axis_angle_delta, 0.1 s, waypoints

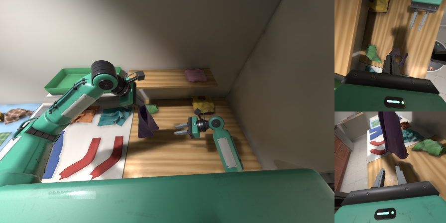R 435 -76 230, 11 88 -47, 98 -18 -12, 32. L 499 101 400, 26 -37 -89, -96 -5 -26, 3. Base. Head -3 52. Camera 130 -4 792, 62 -3 -79, -5 -100 0

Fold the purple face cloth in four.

right position: 0.1 2.2 -0.1; rotation: 0.62 0.79 0.00 8.6
left position: 0.0 0.0 0.1; rotation: 0.00 0.55 0.83 0.8; gripper: 0.1
base: -0.1 0.0 0.0
head: -0.2 0.0
